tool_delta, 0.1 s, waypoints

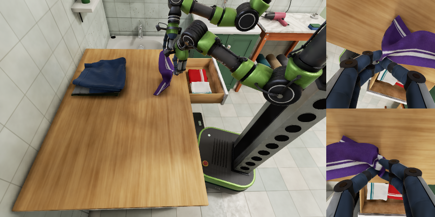R 37 524 833, -19 98 -1, -16 -3 99, 0, tips 0 -10 145, 12 4 146, -12 4 146. L 85 524 652, -6 100 0, -35 -2 94, 0, tips 0 6 144, 12 -4 146, -12 2 144. Base. Camera 1564, 3 78 62, 100 -3 0

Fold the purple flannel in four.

R482460431500500501500t500525486i500482490m500483491 L503452436499505512500t500479488i500518490m500511494 B500500500
